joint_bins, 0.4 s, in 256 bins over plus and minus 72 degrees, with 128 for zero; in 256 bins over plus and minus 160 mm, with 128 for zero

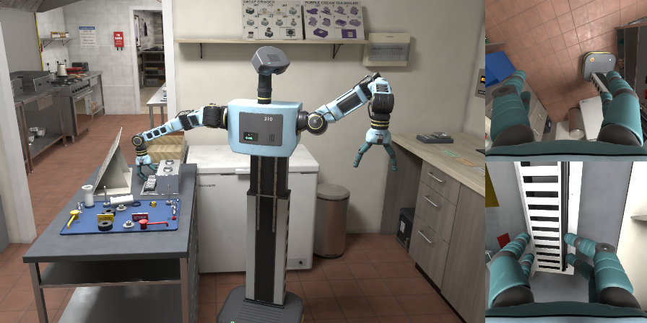R joints 106 139 -120 59 91 -74 -10, -73 -684 38, -1 13 -99, 39 -91 -12, 49, tips 18 -60 131, 19 5 128, -19 7 130, -19 -61 131. L joints 19 129 -21 106 -54 84 -90, 344 479 367, 0 0 -100, 0 -100 0, 112, tips 19 66 131, 19 -66 131, -19 -66 131, -19 66 131. Torso joints 832. Base. Camera 1784 393 820, -91 -26 -31, -28 96 1

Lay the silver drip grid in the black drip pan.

121 128 136 131 130 123 130 112 129 127 128 128 128 129 128 122 126 128 128 128 128 128 128 128 128 128 128 255 128 128 128 128 128 128 128 128 128 128 128 128 128 128 128 128
